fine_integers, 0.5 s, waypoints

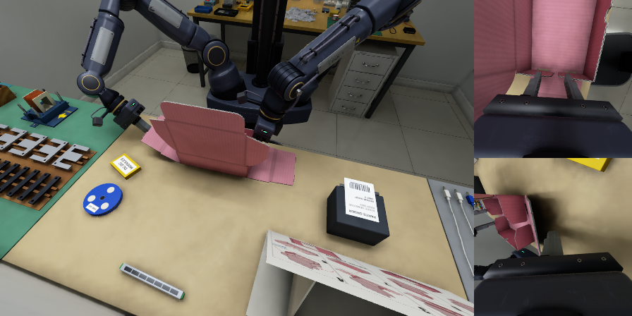R 407 -353 35, 7 68 -73, -8 -73 -68, 0. L 449 5 76, 8 -26 -96, -99 10 -10, 47. Base. Camera 906 6 554, -64 -8 -76, -14 99 2
40677,-35347,3508,-23852,1252,-506,0,44907,491,7608,19988,-22381,3723,4670,0,0,0

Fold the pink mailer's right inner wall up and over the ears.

40685,-35394,3511,-23846,1251,-506,4,44576,-393,6077,19959,-22367,3435,5335,0,-4,-4
